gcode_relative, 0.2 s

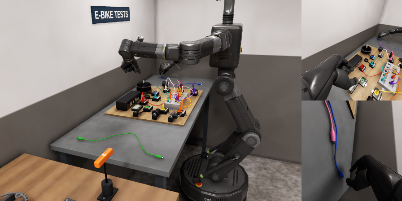R 600 -531 867, 53 -43 -73, 63 77 1, 10, tips 15 29 124, 16 64 126, 6 44 74, -10 40 66, -21 39 59. L 436 397 1114, -29 -50 -82, -86 51 0, 11, tips 15 -29 125, 15 -66 126, 6 -43 74, -10 -40 66, -22 -39 59. Base. Camera -112 1570 1421, 35 -87 -35, -93 -36 -2

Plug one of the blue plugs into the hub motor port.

T1 G91 G1 X-2.4 Y1.1 Z-17.4 A-3.9 B-6.0 C-0.4 S10.1
T2 G91 G1 X0.0 Y0.0 Z0.0 A0.0 B0.0 C0.0 S10.9
